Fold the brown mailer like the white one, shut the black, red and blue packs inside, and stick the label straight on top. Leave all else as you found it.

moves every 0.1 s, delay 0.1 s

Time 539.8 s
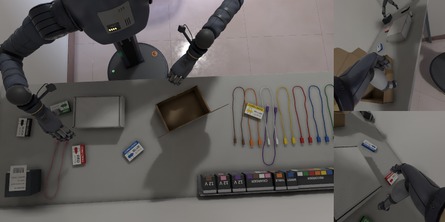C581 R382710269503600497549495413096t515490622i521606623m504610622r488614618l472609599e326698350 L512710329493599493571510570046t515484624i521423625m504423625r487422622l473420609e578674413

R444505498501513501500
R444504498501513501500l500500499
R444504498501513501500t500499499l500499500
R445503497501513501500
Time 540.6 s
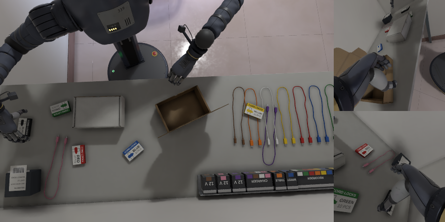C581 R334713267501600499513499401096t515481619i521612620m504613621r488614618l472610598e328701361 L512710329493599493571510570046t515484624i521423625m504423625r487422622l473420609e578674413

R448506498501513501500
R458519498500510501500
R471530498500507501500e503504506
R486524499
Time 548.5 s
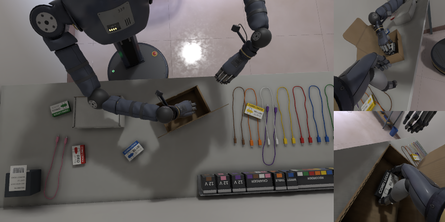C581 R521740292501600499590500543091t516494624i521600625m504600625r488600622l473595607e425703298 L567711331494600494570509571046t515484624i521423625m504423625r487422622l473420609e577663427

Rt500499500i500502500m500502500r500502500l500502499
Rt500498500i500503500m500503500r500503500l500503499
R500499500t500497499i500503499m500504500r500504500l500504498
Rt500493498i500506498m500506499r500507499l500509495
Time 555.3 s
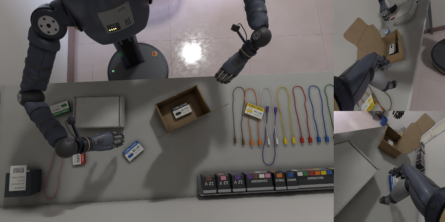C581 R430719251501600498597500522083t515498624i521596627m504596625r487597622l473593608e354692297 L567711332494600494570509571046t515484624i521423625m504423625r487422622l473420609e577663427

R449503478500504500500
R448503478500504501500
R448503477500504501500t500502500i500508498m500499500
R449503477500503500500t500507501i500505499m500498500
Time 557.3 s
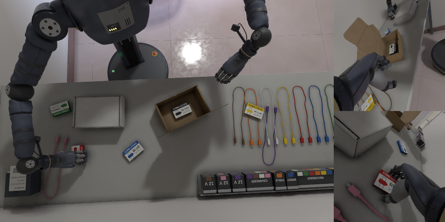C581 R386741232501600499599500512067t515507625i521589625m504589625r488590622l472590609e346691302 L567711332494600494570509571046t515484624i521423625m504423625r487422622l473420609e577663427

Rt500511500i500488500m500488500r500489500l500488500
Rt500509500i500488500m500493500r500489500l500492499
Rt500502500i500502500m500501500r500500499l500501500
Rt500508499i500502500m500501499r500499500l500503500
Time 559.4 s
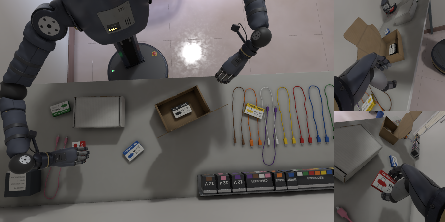C581 R405716240500600498599501517055t515512625i521583626m504582625r487582622l473579609e345685300 L567711332494600494570509571046t515484624i521423625m504423625r487422622l473420609e577662427

R549498522501497499500
R550499522500496500500
R550498522500496500500
R550498522500496499500
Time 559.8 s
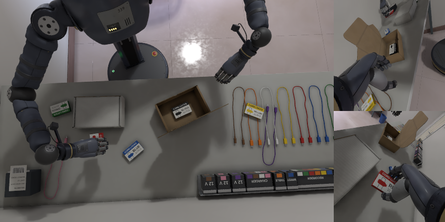C581 R426716250500600498598500522055t515512625i521583626m504582625r487582622l473579609e353690297 L567711332494600494570509571046t515484624i521423625m504423625r487422622l473420609e577662427

R549498521500497499500
R549499522500497500500
R549498522500497500500t498512498m501495499
R550498522500496500500
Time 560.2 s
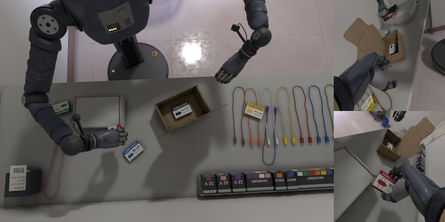C581 R447715259500600498596500527055t515512625i521583626m504582625r487582622l473579609e365694292 L567711332494600494570509571046t515484624i521423625m504423625r487422622l473420609e577662427

R550498522500496499500
R549498522500497499500
R549498522500497500500
R549498522500496500500t501512499
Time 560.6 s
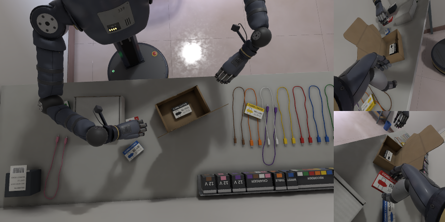C581 R471714270500600499595500532055t514512624i521582626m504582625r487582622l473579609e381697288 L567711332494600494570509571046t515484624i521423625m504423625r487422622l473420609e577662427

R549499522500496500500
R549499521500497499500
R549498521500497499500
R549498522500497500500
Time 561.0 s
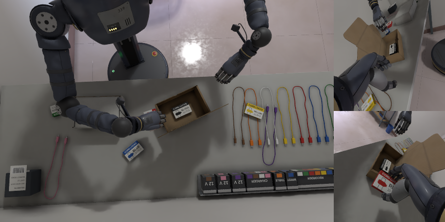C581 R489714278500600499593500536055t515512624i521582626m504582625r487582622l473579609e399697287 L567711332494600494570509571046t515484624i521423625m504423625r487422622l473420609e577662427

R550498522499497500500
R550498522499497499500
R548500522500496499500
R544509520
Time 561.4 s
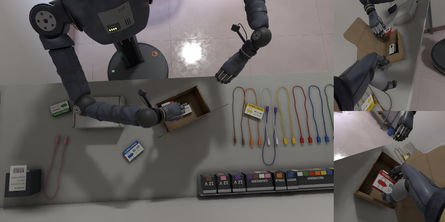C581 R511713287500600499591500541055t515512624i521582626m504582625r487582622l473579609e418695289 L567711332494600494570509571046t515484624i521423625m504423625r487422622l473420609e577662427

R537521516500498499500
R522536509
R507547503500499500500
R499545500
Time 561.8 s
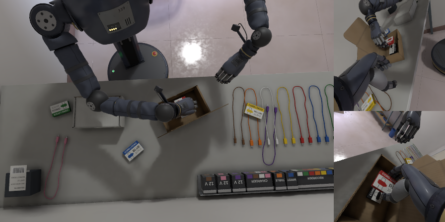C581 R521730292500600499590501543055t515512624i521582626m504582625r487582622l473579609e426698294 L567711332494600494570509571046t515484624i521423625m504423625r487422622l473420609e577662427

R498534500t501509500i499496500m500497500
R499518500t500503500i500499500m500499500r500499500
R500506500t500499500i500501500m500501500r500501500l500501500
Rt500498500i500502500m500502500r500503500l500503500
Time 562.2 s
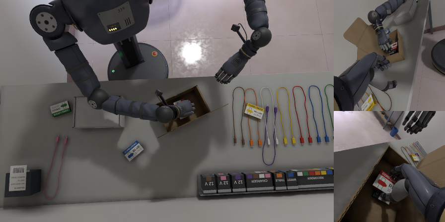C581 R521737292501600499590500543057t515511624i521583626m504583626r487582622l473579609e425702297 L567711332494600494570509571046t515484624i521423625m504423625r487422622l473420609e577662427

Rt500497500i500503500m500503500r500504500l500504500
R499500500t500496500i500504500m500504500r500505500l500505500
Rt500494500i500506500m500505500r500506500l500510499
Ri500503500m500504500
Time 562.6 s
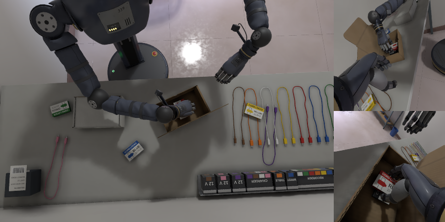C581 R521737292501600499590500543066t515507624i521588626m504587626r487588622l473586609e425702297 L567711332494600494570509571046t515484624i521423625m504423625r487422622l473420609e577662427

hold
hold
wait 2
R500477500
R499455500t500496500i500505500m500505500r500504500l500503499
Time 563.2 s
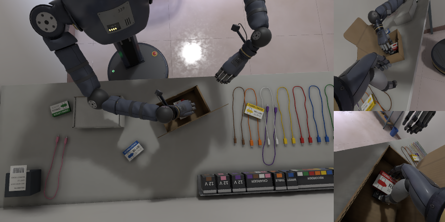C581 R521736292500600499590500543070t515504624i521589626m504589626r487590622l473592608e425701296 L567711332494600494570509571046t515484624i521423625m504423625r487422622l473420609e577662427

R494446498499502499500t500494500i500507500m500507500r500506500l500505498e498479484
R486452495500506500500
R473469489501511500500
R462487485501516500500
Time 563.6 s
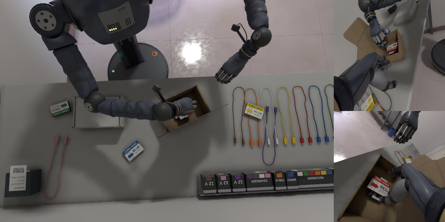C581 R517715290501600498593500538083t515498624i521596626m504596626r487596622l473595607e421695290 L567711332493600493570509571046t515484624i521423625m504423625r487422622l473420609e577662427

R456497483500519500500
R456499484501519500500
R456500484501518500500
R456501483500518501500
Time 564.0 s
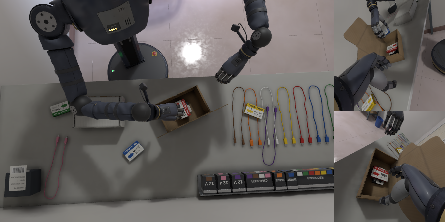C581 R499713283501600499599499512083t515498624i521596626m504596626r487596622l473595607e402699288 L567711332494600493570509571046t515484624i521423625m504423625r487422622l473420609e577662427

R457501482500519501500
R459501482501519500500
R461502480501518500500
R464502478500518501500
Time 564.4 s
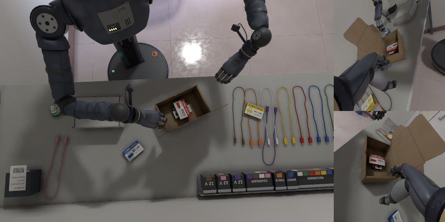C581 R481714275501600499599499484083t515498624i521596626m504596626r487596622l473595607e385701290 L567711332494600494570509571046t515484624i521423625m504423625r487422622l473420609e577662427

R467503475500518501500
R470504472501519500500
R475506469501519500500
R480507465500519500500
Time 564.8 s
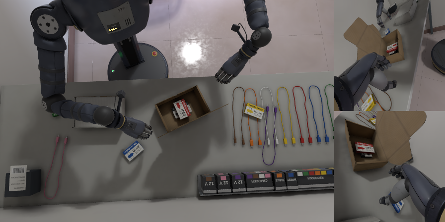C581 R467715264501600500590499457083t515498624i521596626m504596626r487596622l473595607e374701293 L567711332494600494570509571046t515484624i521423625m504423625r487422622l473420609e577662427

R486508461500518501500
R489510457500518501500
R492510455500519500500 L500500500
R493510458500518500500
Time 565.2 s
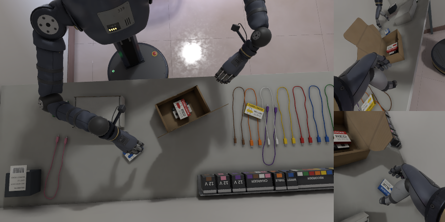C581 R461719247500600500576500434083t515498624i521596626m504596626r487596622l473595607e375700292 L567711332494600494570509571046t515484624i521423625m504423625r487422622l473420609e577662427

R496506474499511500500
hold
R500499500
hold
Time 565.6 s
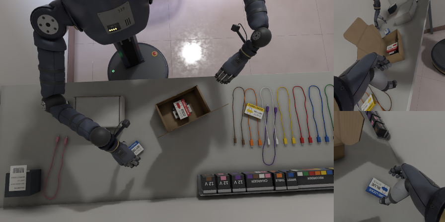C581 R460721238500600500566500425083t515498624i521596626m504596626r487596622l473595607e377700291 L567711332494600494570509571046t515484624i521423625m504423625r487422622l473420609e577662427

R500500500
hold
R499513499t500505500i500497500m500495500r500496500l499497501
R498534498
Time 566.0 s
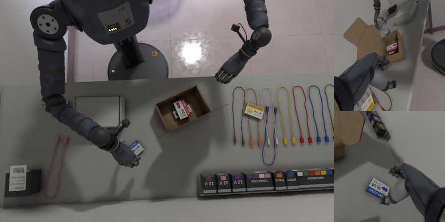C581 R459725238500600500566500425079t515500624i521594626m504594626r487594622l473592608e377701292 L567711332494600494570509571046t515484624i521423625m504423625r487422622l473420609e577662427

R498547498t500505500i500497500r500496500
R499546499i500497500m500497500r500497500
R500532500
R500515500t500502500i500501500m500499500
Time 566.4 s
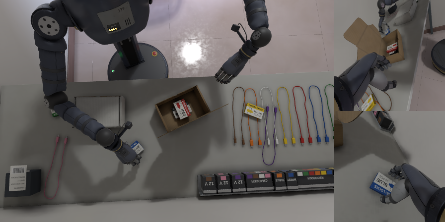C581 R459741237500600500566500425072t515504624i521591626m504590626r487591622l473589609e376707297 L567711332494600494570509571046t515484624i521423625m504423625r487422622l473420609e577662427

Rt500507500i500499500m500499500
Rt500501500i500501500
Rt500505500i500497500m500498500r500495500l500499500
Rt500506500i500495500m500493500r500493500l500495500
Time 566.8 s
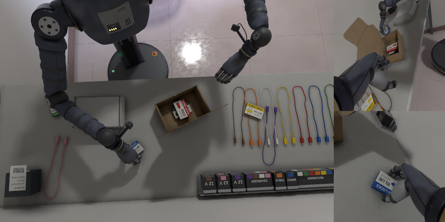C581 R459741237500600500566500425067t515508624i521590626m504589626r487588622l473586610e376707297 L567711332494600494570509571046t515484624i521423625m504423625r487422622l473420609e577662427

Rt500511500i500490500m500488500r500488500l499491500
Rt500509500i500490500m500488500r500489500
Rt500498500i500490500m500501500r501500500
Rt500503499i500502499m500500499r500499500l500503499
